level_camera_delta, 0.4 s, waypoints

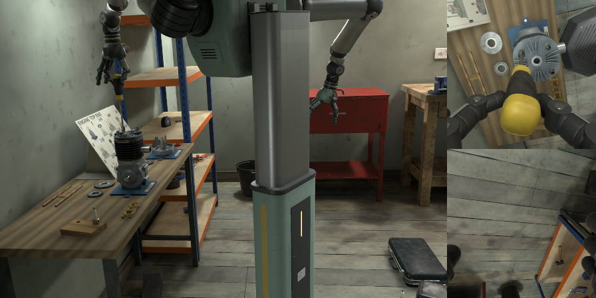R 419 394 1838, -23 96 13, -96 -21 -18, 117, tips 0 -68 145, 23 67 147, 0 67 147, -23 67 147. L -421 158 1625, 0 100 1, 90 0 -43, 23, tips 0 20 144, 23 -78 145, 0 -21 146, -23 -78 145. Base. Camera 596, -1 27 96, 100 5 0

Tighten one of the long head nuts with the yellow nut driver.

R500500500500500500501t500499500i500499500m500500500r500499500 L500499500500498500502t500501500i500500500m500499500r500500500 B500500500
